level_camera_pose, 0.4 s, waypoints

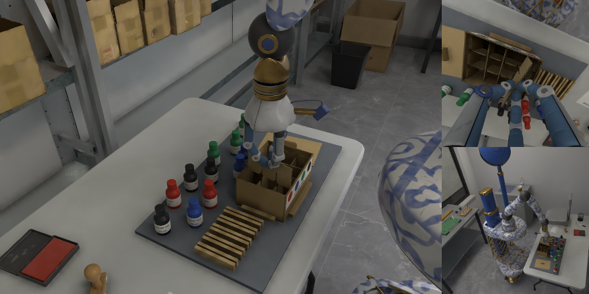R 83 459 589, 3 100 2, -65 4 -76, 0, tips 0 -8 147, 6 5 146, -6 5 146. Base. Camera 1147, -1 59 81, 100 3 0
R521615397503600502435504424000t500500500i500500500m500500500 B500500500

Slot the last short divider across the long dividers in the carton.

R521619397503600503449504414001t500514493i486491490m514489490
